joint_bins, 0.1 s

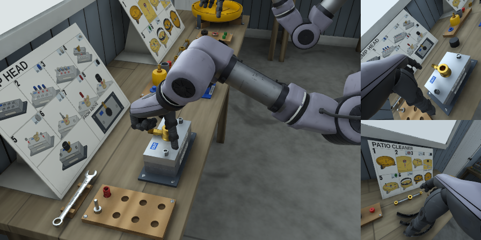R joints 25 -7 123 153 106 -139, 554 -176 1076, 28 18 -94, 62 -78 3, 96, tips 15 -12 123, 26 105 124, 5 106 125, -16 106 122, -40 102 103. L joints 22 43 93 58 -79 -22, 554 473 989, 2 1 -100, -90 43 -2, 69, tips 15 10 123, 26 -103 125, 5 -44 74, -11 -40 66, -27 -38 59. Torso joints 569. Base. Camera 339 1052 1474, 21 -78 -59, -97 -26 0

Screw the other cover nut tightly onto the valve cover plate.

128 128 128 128 128 128 255 128 128 128 128 128 128 128 128 128 128 128 128 128 128 128 124 128 133 122 131 140 140 128 125 128 128 131 128 128 128 128 128 128 128 128 128 128 128 128 128 128
